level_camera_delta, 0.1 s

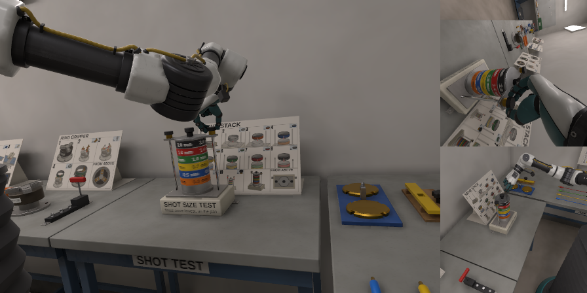R -40 90 926, 12 83 54, -98 0 20, 22, tips 14 28 124, 24 66 125, 6 64 125, -9 40 62, -21 40 56. Base. Camera 367, -2 17 99, 99 11 0

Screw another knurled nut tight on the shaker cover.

R499501500500535500485t504530488i497485495m499487495r500500498l500499499 B500500500
